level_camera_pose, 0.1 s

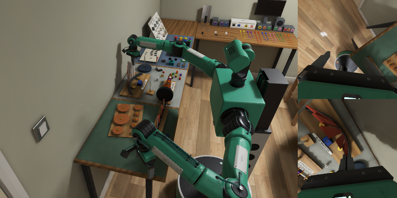R -121 949 1681, 0 100 -1, -79 0 61, 3. L -14 832 594, 0 100 0, -46 0 89, 110. Base. Camera 1116, 0 62 78, 100 -1 0
R470737670500600499421500561003 L497708399500600500454500589110 B500500500

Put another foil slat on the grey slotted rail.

R470739670500600499421500561000
